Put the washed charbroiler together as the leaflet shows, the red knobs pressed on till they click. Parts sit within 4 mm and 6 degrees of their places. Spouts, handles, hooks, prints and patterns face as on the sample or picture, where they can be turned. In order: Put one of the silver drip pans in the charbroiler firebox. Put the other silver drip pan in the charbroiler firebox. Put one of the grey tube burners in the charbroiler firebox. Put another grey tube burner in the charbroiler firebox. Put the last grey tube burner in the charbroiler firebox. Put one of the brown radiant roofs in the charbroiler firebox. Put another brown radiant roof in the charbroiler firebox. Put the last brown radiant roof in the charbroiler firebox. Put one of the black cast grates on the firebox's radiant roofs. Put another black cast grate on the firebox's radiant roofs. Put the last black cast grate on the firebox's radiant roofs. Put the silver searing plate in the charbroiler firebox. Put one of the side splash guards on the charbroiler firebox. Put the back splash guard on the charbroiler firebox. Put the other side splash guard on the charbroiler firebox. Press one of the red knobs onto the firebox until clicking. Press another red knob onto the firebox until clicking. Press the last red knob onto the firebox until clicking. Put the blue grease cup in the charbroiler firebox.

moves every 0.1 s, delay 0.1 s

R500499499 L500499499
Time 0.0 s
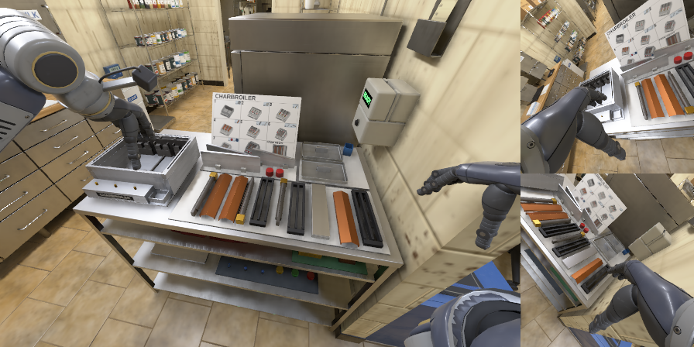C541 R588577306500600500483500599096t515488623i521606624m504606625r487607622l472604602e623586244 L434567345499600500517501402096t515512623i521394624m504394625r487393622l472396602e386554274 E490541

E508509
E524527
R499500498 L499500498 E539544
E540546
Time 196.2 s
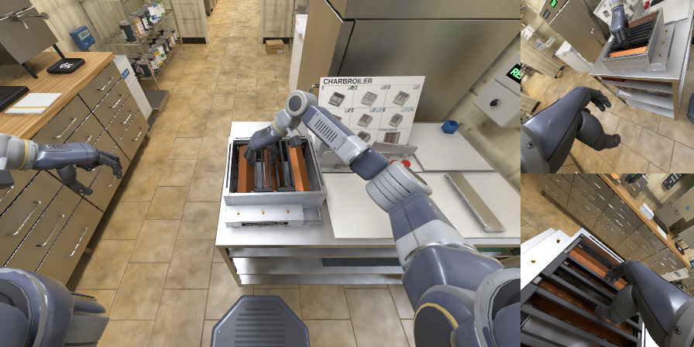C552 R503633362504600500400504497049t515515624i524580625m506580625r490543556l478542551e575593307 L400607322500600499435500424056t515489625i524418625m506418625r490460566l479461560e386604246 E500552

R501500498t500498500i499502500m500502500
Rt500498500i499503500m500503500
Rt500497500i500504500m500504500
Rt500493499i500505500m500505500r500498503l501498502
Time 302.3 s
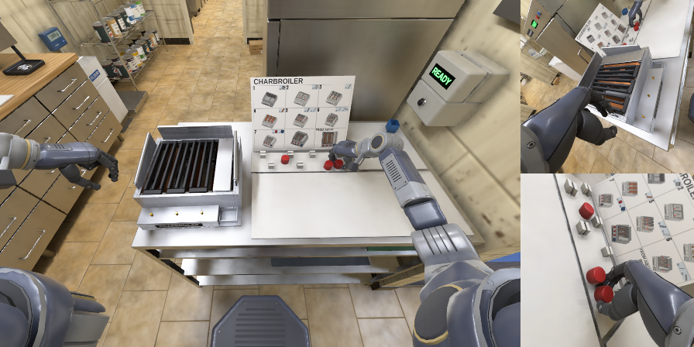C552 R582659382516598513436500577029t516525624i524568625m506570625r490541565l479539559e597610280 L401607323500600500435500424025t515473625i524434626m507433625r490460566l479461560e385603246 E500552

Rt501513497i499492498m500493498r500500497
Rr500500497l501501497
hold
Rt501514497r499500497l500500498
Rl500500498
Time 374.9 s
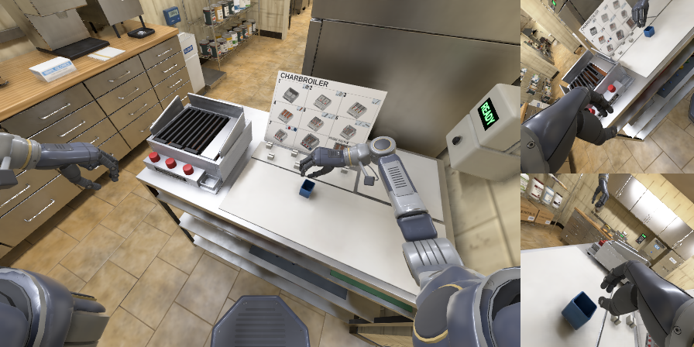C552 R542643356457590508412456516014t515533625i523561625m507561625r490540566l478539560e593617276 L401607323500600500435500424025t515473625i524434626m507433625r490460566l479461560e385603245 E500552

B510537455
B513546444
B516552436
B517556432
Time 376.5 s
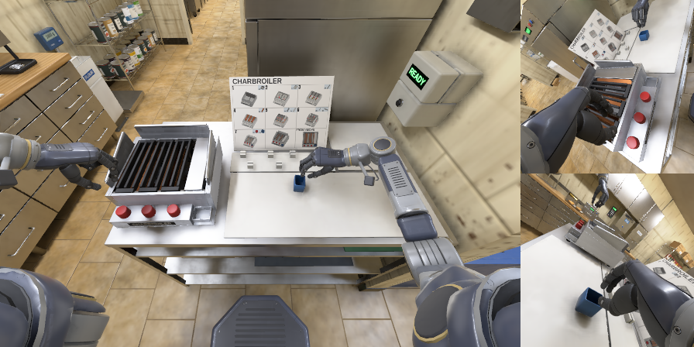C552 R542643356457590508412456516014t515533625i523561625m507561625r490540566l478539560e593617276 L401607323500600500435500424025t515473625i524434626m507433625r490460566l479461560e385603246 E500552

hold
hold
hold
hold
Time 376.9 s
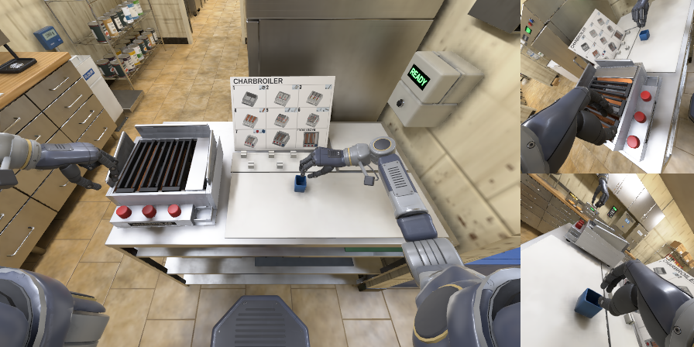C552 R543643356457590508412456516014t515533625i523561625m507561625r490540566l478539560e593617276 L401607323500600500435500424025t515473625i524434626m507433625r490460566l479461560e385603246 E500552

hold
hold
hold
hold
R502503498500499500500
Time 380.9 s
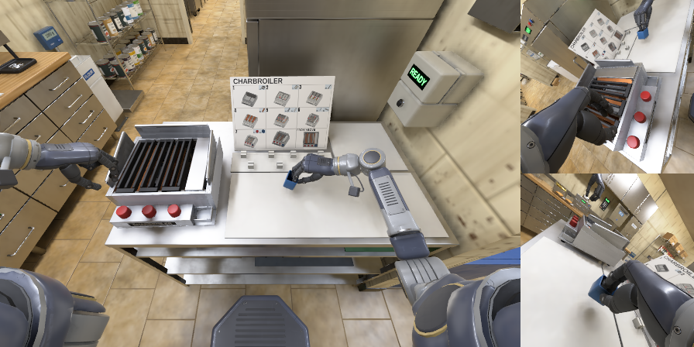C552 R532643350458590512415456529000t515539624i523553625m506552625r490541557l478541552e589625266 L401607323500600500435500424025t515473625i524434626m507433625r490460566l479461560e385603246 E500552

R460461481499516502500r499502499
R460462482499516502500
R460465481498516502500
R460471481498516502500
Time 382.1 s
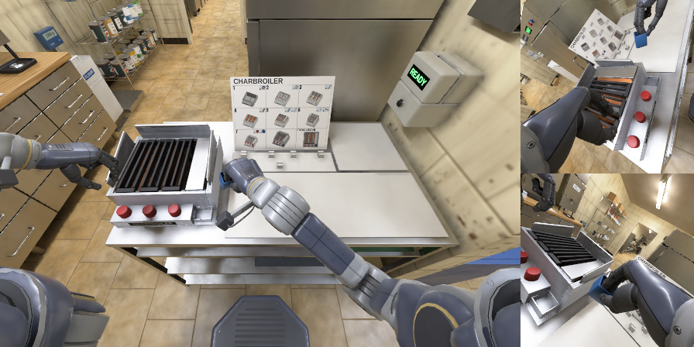C552 R479617328469588536461454580000t515539624i523553625m506552625r490543556l478542551e563633267 L401607323500600500435500424025t515473625i524434626m507433625r490460566l479461560e385603246 E500552

R461504482501517502500e459487529
R462510482500516503500m499493496e457487520
R467517484500513503500
R475523487501510502500
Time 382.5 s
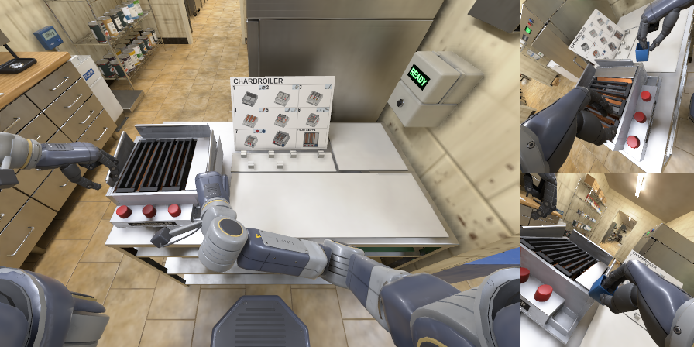C552 R462620321477587543484453587000t515539624i523553625m506552625r490543556l478542551e547628279 L401607323500600500435500424025t515473625i524434626m507433625r490460566l479461560e385603246 E500552

R486527492501506501500
R495529496
R500527498
R501523499499500500500
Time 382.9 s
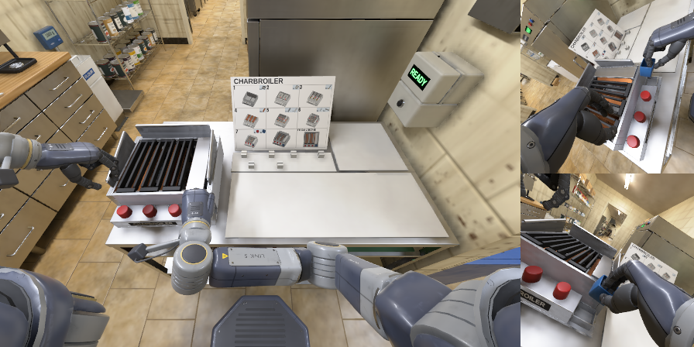C552 R455631318480586546493452587000t515539624i523553625m505552625r490543556l478542551e541628277 L401607323500600500435500424025t515473625i524434626m507433625r490460566l479461560e386603246 E500552

R501516499
R500509498
hold
R501500499
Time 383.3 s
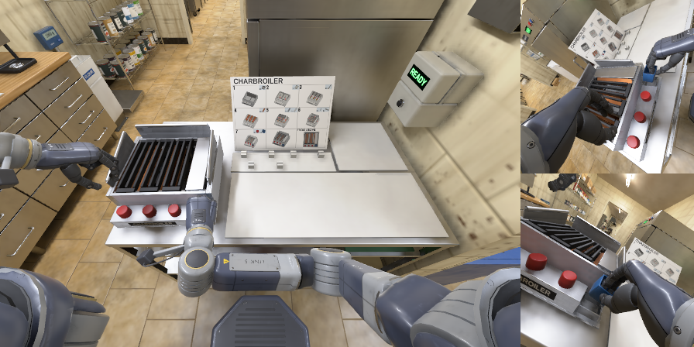C552 R454639318480587546493452588000t515539624i523553625m505552625r490543556l478542551e542630275 L401607323500600500435500424025t515473625i524434626m507433625r490460566l479461560e385603246 E500552

hold
hold
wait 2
R501500499500499500500
R501500500499498499500t500512496m500494497
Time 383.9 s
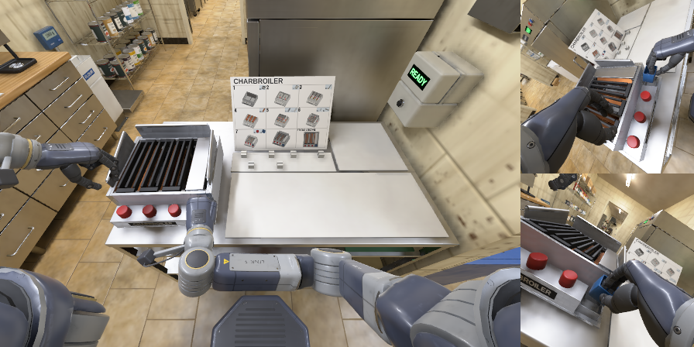C552 R454639318480587545493453588000t515539624i523553625m505552625r490543556l478542551e543630275 L401607323500600500435500424025t515473625i524434626m507433625r490460566l479461560e385603246 E500552

R501500501499498499500
R501500502499498499500
R501501501499498499500
R501501500
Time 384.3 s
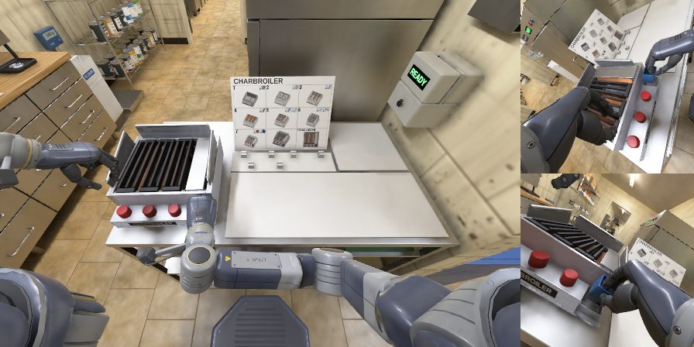C552 R454640319480588543490454588000t515539624i523553625m506552625r490543556l478542551e543630275 L401607323500600500435500424025t515473625i524434626m507433625r490460566l479461560e385603246 E500552

R501506499499499500500
R501510499
R501509499
R501507499
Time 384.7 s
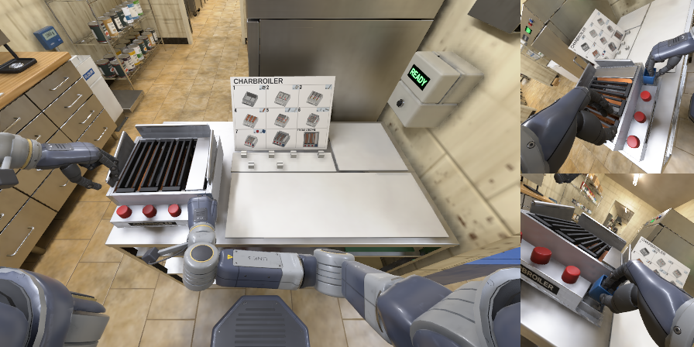C552 R454643319480589542488455589000t515539624i523553625m506552625r490543556l478542551e544630274 L401607323500600500435500424025t515473625i524434626m507433625r490460566l479461560e385603246 E500552

R501507499e501499502
R501507499
R501504497
R502501494
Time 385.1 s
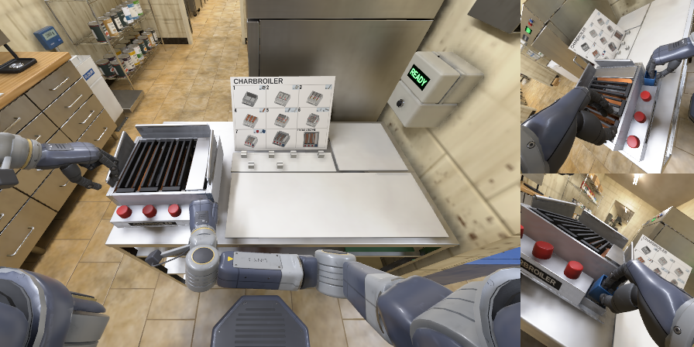C552 R454646319480589542488455589000t515539624i523553625m506552625r490543556l478542551e545631274 L401607323500600500435500424025t515473625i524434626m507433625r490460566l479461560e386603246 E500552

hold
R502499497
R503499498
R505500499500500499500
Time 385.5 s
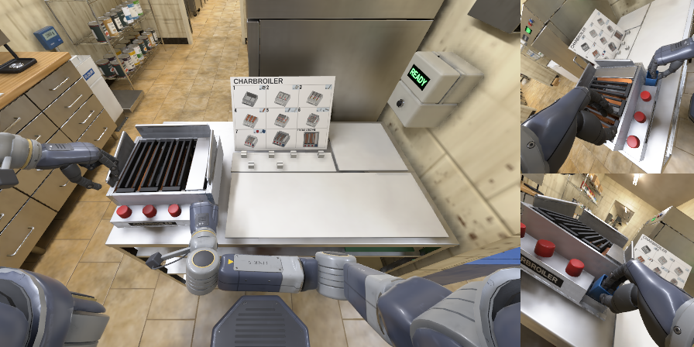C552 R455647318480588542488455589000t515539624i523553625m506552625r490543556l478542551e546631273 L401607323500600500435500424025t515473625i524434626m507433625r490460566l479461560e385603246 E500552

R502501501496501495500
R498501503492501491500
R496501505490501490500
R496503504490501490500
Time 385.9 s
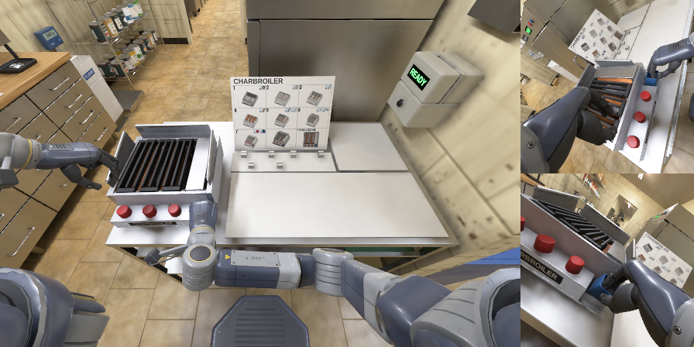C552 R455647318487592537486461591000t515539624i523554625m506552625r490543556l478542551e543629276 L401607323500600500435500424025t515473625i524434626m507433625r490460566l479461560e385603246 E500552

R497505503494500493500
R499507502497500497500
R500508500
R500506500500500500500
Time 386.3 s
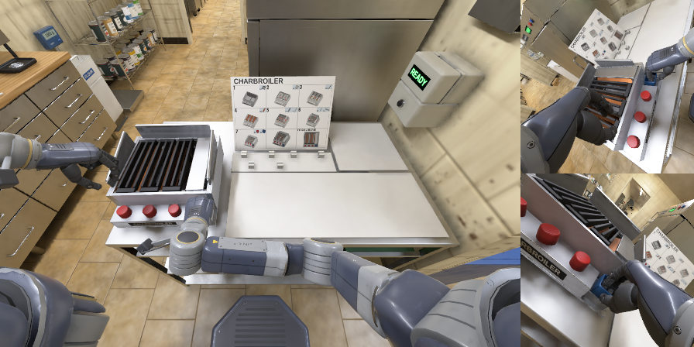C552 R454650320497596527483473595000t515539624i523554625m506552625r490543556l478542551e537626279 L401607323500600500435500424025t515473625i524434626m507433625r490460566l479461560e386603246 E500552

R500503500
hold
hold
R501499499t499511495i500495498
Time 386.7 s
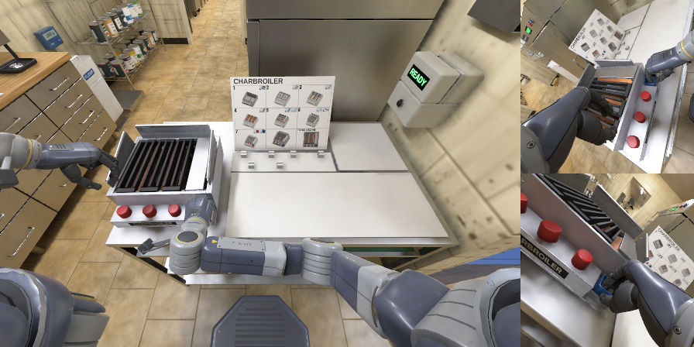C552 R453651320497596527483473595000t515539624i523554625m506552625r490543556l478542551e537626280 L401607323500600500435500424025t515473625i524434626m507433625r490460566l479461560e385603246 E500552

hold
hold
hold
R501500499t499507498i499498499m500496498
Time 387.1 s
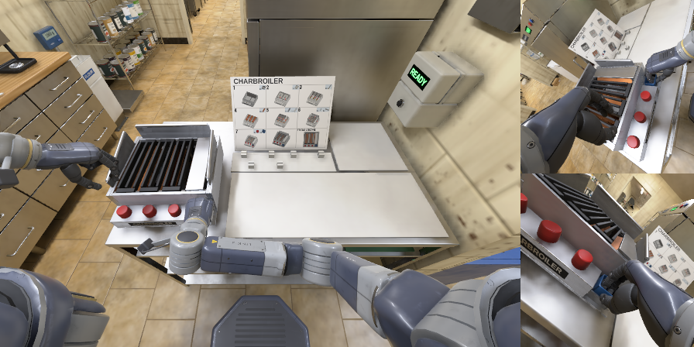C552 R453651320497596527483473595000t515539623i524553625m506552625r490543556l478542551e537626279 L401607323500600500435500424025t515473625i524434626m507433625r490460566l479461560e386603246 E500552

R501501499500500500500t500501500i500499500m500499500
Rt500499500i500501500m500501500
Rt500498500i500502500m500503500
Rt500496500i500504500m500504500
Rt500497500m500503500
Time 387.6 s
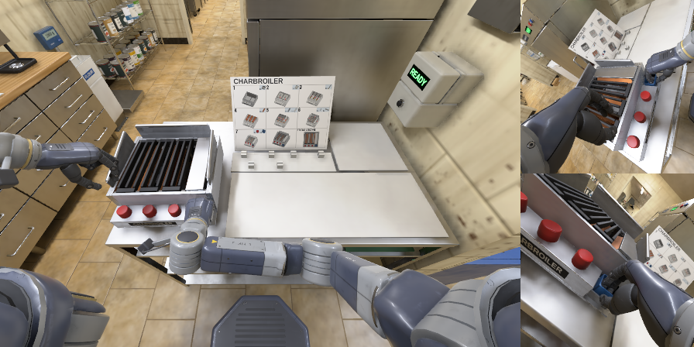C552 R453652320497596527483473595003t515537624i524556625m506554625r490543556l478542551e537626279 L401607323500600500435500424025t515473625i524434626m507433625r490460566l479461560e386603246 E500552

Ri500503500m500505500r500499502l500500501
Ri500502500r500498504
Rr501497505l501498505
Rt500499501r500499506l501499503
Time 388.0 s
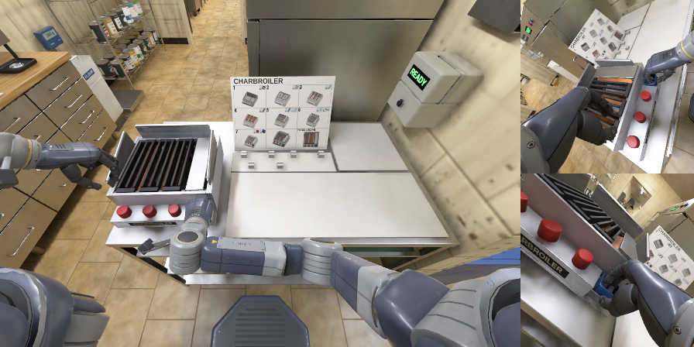C552 R453652320497596527483473595010t515534624i524559625m506559625r490541559l478541552e537626279 L401607323500600500435500424025t515473625i524434626m507433625r490460566l479461560e386603246 E500552

Rl501498504
Rr500501503l501498503
Rr500500502
R501498499r500500502l500500502
R501496499
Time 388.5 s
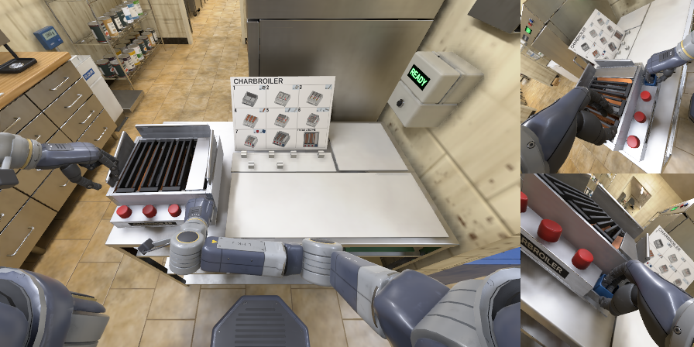C552 R453652320497596527483473595011t515533625i524560625m506560625r490541564l479538558e537626279 L401607323500600500435500424025t515473625i524434626m507433625r490460566l479461560e386603246 E500552

R501488499r500500501
R502475499
R508461499500499500500
R519450499499496500500
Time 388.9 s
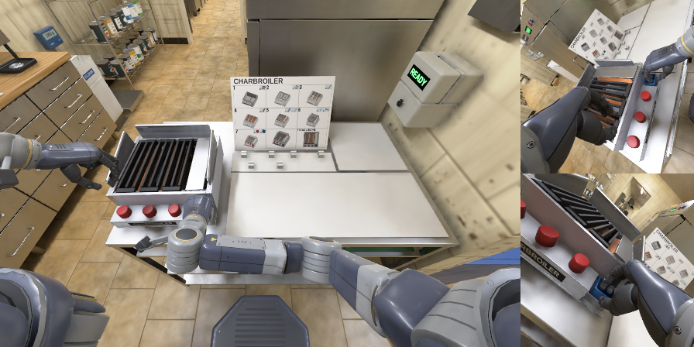C552 R453646320497596527483473595011t515533625i524560625m506560625r490541566l479539559e536625280 L401607323500600500435500424025t515473625i524434626m507433625r490460566l479461560e386603246 E500552

R532443500498494500500e512495513
R547443500498491499500e521496513
R557450500497488499500
R561464501497487499500
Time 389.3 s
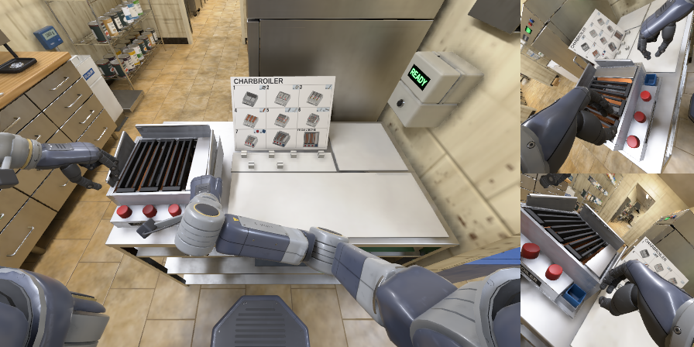C552 R466623320495597524475475593011t515533625i524560625m506560625r490541566l479539559e542623285 L401607323500600500435500424025t515473625i524434626m507433625r490460566l479461560e386603246 E500552

R563478501497487498500
R563490500496487498500
R563497500496487498500
R562499501497487498500
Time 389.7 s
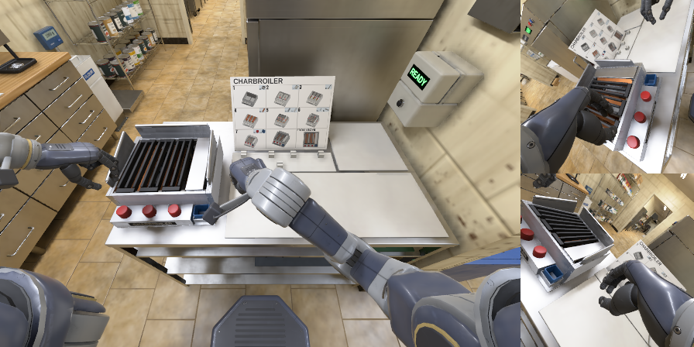C552 R493612320492598518456480588011t515533625i524560625m506560625r490541566l479539559e557627280 L401607323500600500435500424025t515473625i524434626m507433625r490460566l479461560e385603246 E500552

R557499501498488498500e527507478
R548500500498489498500
R537500500498492499500
R522500500499496499500
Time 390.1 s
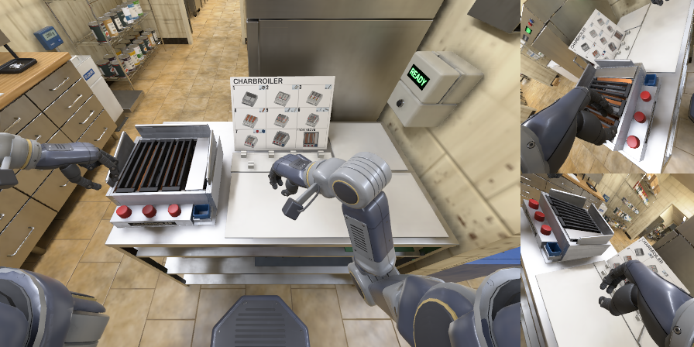C552 R517612321492599513440485579011t515533625i524560625m506560625r490541566l479539559e568631270 L401607323500600500435500424025t515473625i524434626m507433625r490460566l479461560e385603246 E500552

R510500500499498499500
R503500499
hold
hold
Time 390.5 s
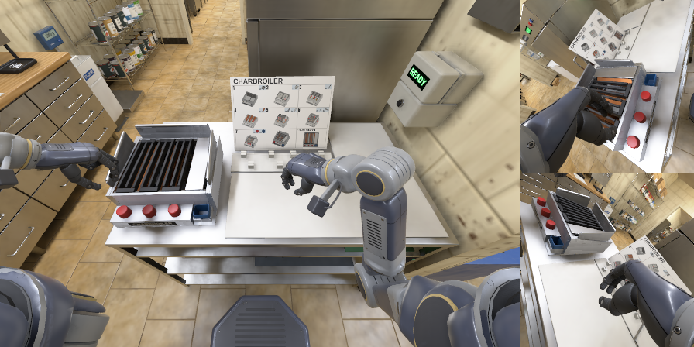C552 R523612321492599511437486576011t515533625i524560625m506560625r490541566l479539559e570631269 L401607323500600500435500424025t515473625i524434626m507433625r490460566l479461560e385603246 E500552

Rt500494500i500507500m501507500 L499494496t500506500i500494500m499494500
Rt500485500i500515500m501515500 L495488491t500514500i500486500m499486500
Rt500482500i500518500m500518500 L488483481t500516500i500483500m500484500
L481481471
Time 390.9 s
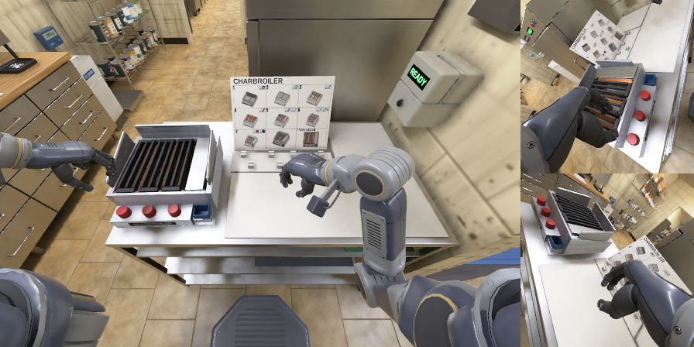C552 R523612321492599511437486576032t515524625i524570625m507570625r490541566l479539559e570631269 L399604321500600500435500424044t515482625i524424626m506423626r490460566l479461560e384602245 E500552

L478487466
L479495467
L486499477
L493499489e499497491
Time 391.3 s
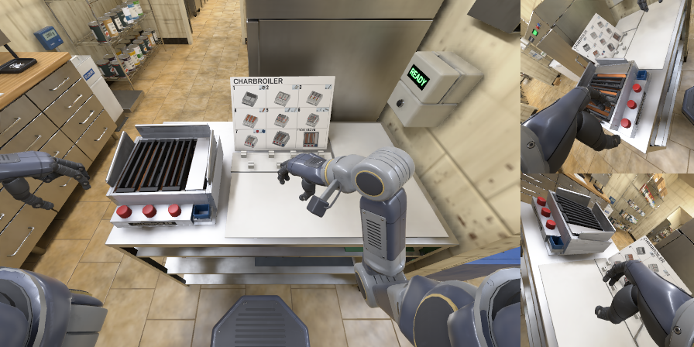C552 R523612321492599511437486576050t515514625i524579625m506579625r490541566l479539559e570631269 L390600308500600500435500424059t515490625i524416626m507416625r490460566l479461560e384601238 E500552

L498499496
hold
hold
hold
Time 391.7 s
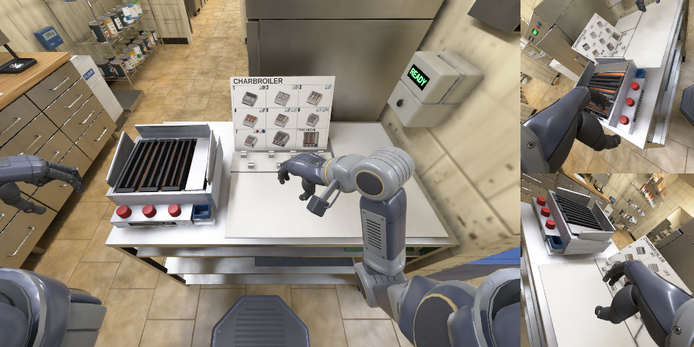C552 R523612321492599511437486576050t514514625i524579625m506579625r490541566l479539559e570631269 L388599306500600500435500424060t515490625i524416626m507416625r490460566l479461560e384600235 E500552

hold
hold
hold
hold
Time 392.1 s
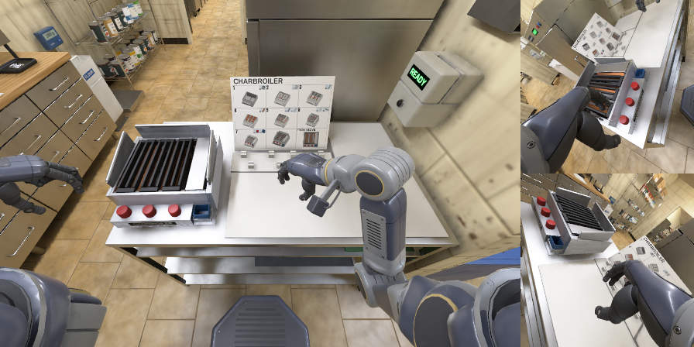C552 R523612321492599511437486576050t514514625i524579625m506579625r490541566l479539559e570631269 L388599306500600500435500424060t515490625i524416626m507416625r490460566l479461560e384600235 E500552

L502499499
hold
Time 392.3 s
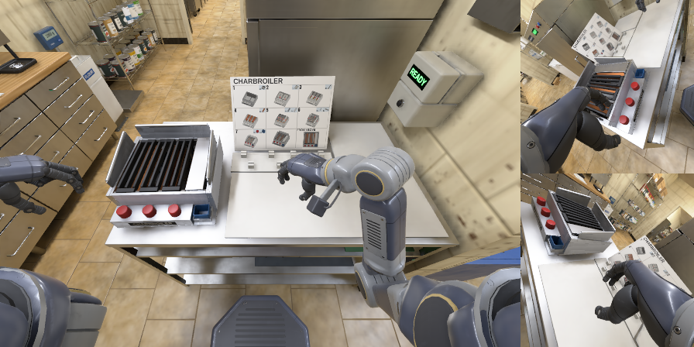C552 R523612321492599511437486576050t514514625i524579625m506579625r490541566l479539559e570631269 L388599306500600500435500424060t515490625i524416626m507416625r490460566l479461560e384600235 E500552

hold
hold
hold
hold
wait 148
done
